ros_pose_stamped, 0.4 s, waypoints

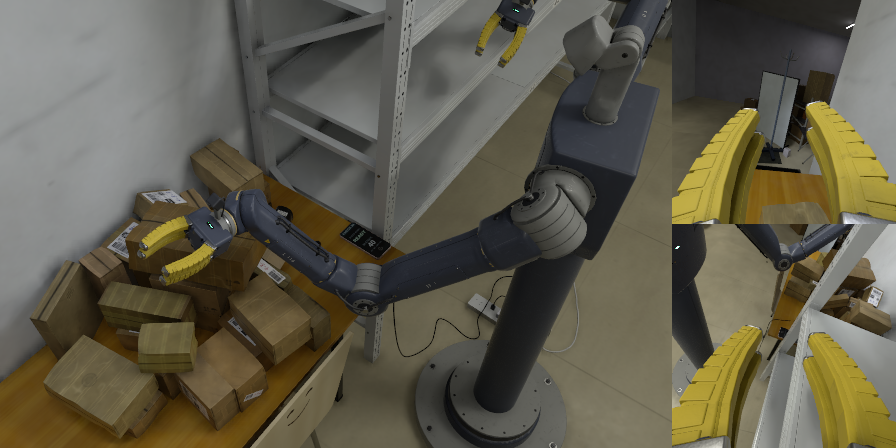R 318 -295 490, 12 87 -47, 98 -2 21, 47. L 669 656 511, 24 95 21, 91 -29 30, 47. Camera 44 1141 1445, 30 -58 -76, -89 -45 0
right_pose: {position: {x: 0.3180, y: -0.2947, z: 0.4905}, orientation: {x: -0.573, y: -0.639, z: -0.424, w: 0.288}}
right_gripper: {position: 0.0467}
left_pose: {position: {x: 0.6689, y: 0.6557, z: 0.5108}, orientation: {x: -0.430, y: -0.458, z: -0.680, w: 0.378}}
left_gripper: {position: 0.0467}

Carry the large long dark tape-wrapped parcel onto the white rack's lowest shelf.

right_pose: {position: {x: 0.3493, y: -0.2360, z: 0.4282}, orientation: {x: -0.681, y: -0.522, z: -0.308, w: 0.411}}
right_gripper: {position: 0.0459}
left_pose: {position: {x: 0.7165, y: 0.6458, z: 0.4903}, orientation: {x: -0.486, y: -0.252, z: -0.749, w: 0.374}}
left_gripper: {position: 0.0459}
